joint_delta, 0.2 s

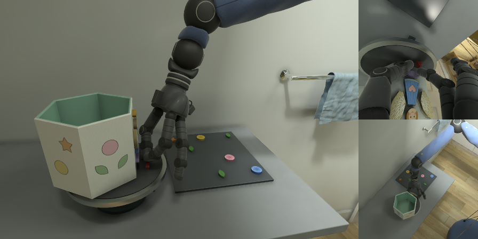R joints 85 36 -106 96 -51 17 -34, 736 -48 116, -17 48 -86, -98 -12 13, 49, tips 0 -23 176, 15 90 178, -15 7 171. Torso joints 822. Camera 346 129 408, 76 -50 -42, -54 -84 2

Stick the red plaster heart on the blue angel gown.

R500500500501499500500503t500500500i500500500m500505502
